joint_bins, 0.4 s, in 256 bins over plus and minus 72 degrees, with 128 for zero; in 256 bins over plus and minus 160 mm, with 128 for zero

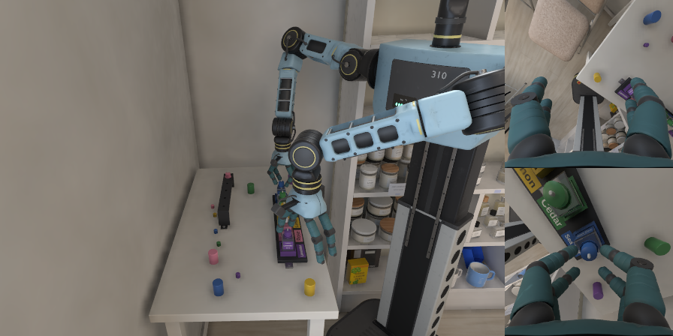R joints 10 104 -70 123 -118 33 -78, 210 -433 93, -1 0 -100, 43 -90 -1, 29, tips 19 -22 131, 19 23 131, -19 22 131, -19 -22 131. L joints 101 3 -120 68 -68 67 -33, 520 0 243, 0 0 -100, 0 -100 0, 112, tips 19 66 131, 19 -66 131, -19 -66 131, -19 66 131. Torso joints 895. Base. Camera 958 430 741, -51 -73 -46, -81 59 -4

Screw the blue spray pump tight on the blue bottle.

129 127 128 126 133 128 87 66 128 128 128 128 128 128 128 128 128 128 128 128 128 128 128 128 128 128 128 255 128 128 128 128 128 128 128 128 128 128 128 128 128 128 128 128
